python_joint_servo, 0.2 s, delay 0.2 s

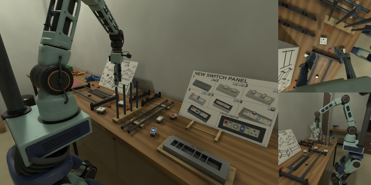R joints -5 17 14 109 -5 55 76, 446 131 188, -2 0 -100, -81 -59 1, 77. Torso joints 338. Base. Camera -124 -544 445, 71 61 -36, 65 -76 1
arm.servo_j([-0.086, 0.303, 0.253, 1.908, -0.084, 0.955, 1.323])
arm.gripper.move(0.077)
torso.move(0.338)
base.move(0.000, 0.000, 0.000)

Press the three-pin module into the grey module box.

arm.servo_j([-0.134, 0.433, 0.155, 1.967, -0.087, 0.750, 1.647])
arm.gripper.move(0.068)
